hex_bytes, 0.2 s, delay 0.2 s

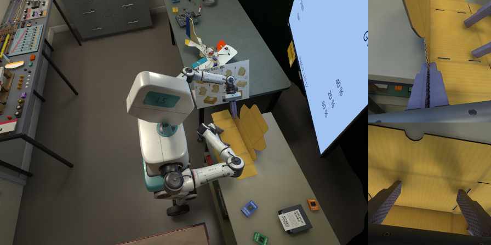R 192 1284 630, 59 79 16, -26 0 96, 104. L 274 1264 784, 13 61 -78, -91 -24 -34, 3. Base. Camera 1303, -6 86 51, 100 7 0

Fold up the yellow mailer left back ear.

7FF8017F680D76780F2FA7F981D80788F78597FFFF800800800
